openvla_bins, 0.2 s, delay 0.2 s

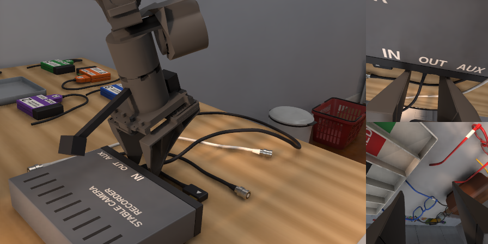R 307 138 173, 21 74 64, -14 -62 77, 75. L -59 65 546, 21 78 59, -70 -30 65, 43. Camera 304, 6 -92 -39

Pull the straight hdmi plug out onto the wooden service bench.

128 128 128 128 128 128 255 128 128 128 128 128 127 33
